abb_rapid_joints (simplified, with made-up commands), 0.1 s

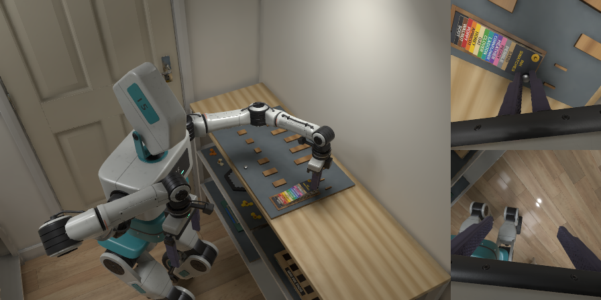R joints -10 134 46 119 -38 90 -128, 297 -224 249, 0 0 -100, 0 -100 0, 128. L joints 89 41 -78 65 85 -100 -165, 576 330 60, 0 0 -100, 14 99 0, 15. Torso joints 247. Base. Camera 726 -838 1308, -31 67 -68, 92 39 -3
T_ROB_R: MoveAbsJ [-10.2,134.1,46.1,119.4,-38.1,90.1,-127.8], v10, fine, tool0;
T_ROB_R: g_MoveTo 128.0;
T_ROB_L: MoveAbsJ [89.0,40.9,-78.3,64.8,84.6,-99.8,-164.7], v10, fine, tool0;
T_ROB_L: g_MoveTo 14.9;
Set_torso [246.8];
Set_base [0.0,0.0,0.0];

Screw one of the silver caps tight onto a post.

T_ROB_R: MoveAbsJ [-10.1,134.1,46.2,119.3,-38.1,90.1,-127.8], v10, fine, tool0;
T_ROB_L: g_MoveTo 29.9;
